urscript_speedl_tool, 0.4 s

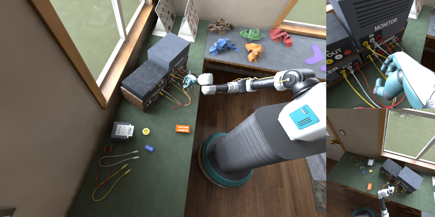R 181 896 692, -54 83 -12, 3 16 99, 11, tips 17 28 107, 17 66 108, 7 44 74, -10 40 66, -21 39 59. Base. Camera 1054, 3 88 48, 100 -3 0

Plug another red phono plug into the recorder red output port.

speedl(in_tool([-0.046, -0.101, 0.082, 0.16, -0.12, -0.66]), a=5)
rq_move(224)
set_thumb([0.000, 0.000, 0.000])
set_index([0.000, 0.000, 0.000])
set_middle([0.000, 0.000, 0.000])
set_ring([0.000, 0.000, 0.000])
set_little([0.000, 0.000, 0.000])
set_base([0.000, 0.000, 0.000])
